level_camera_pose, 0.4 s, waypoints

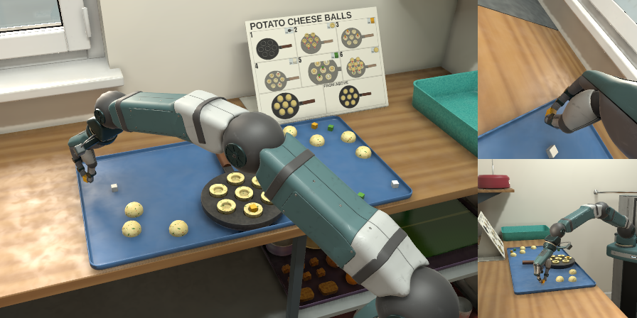R -345 718 969, -3 100 -3, -74 0 67, 2, tips 16 36 124, 16 61 125, 7 44 68. Base. Camera 775, 0 57 82, 100 -1 0
R414680492497600497426500567002t500500500i500500500m500500500 B500500500

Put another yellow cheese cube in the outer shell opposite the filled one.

R414678492497600497426500567000t500507498i501493498m500500497
